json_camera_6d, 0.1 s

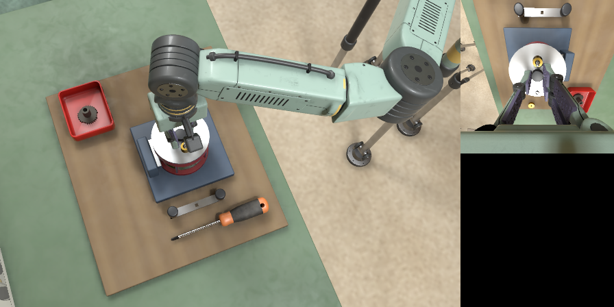R -93 -40 894, -7 32 95, -93 33 -17, 20. Base. Camera 1752, 7 -32 -95
{"arm": {"position": [-0.093, -0.040, 0.894], "rotation": [0.369, 0.889, -0.273, -0.927, 0.331, -0.175], "gripper": 0.020}, "base": [0.000, 0.000, 0.000]}

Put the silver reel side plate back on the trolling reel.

{"arm": {"position": [-0.093, -0.040, 0.894], "rotation": [0.369, 0.889, -0.273, -0.927, 0.331, -0.176], "gripper": 0.032}, "base": [0.000, 0.000, 0.000]}
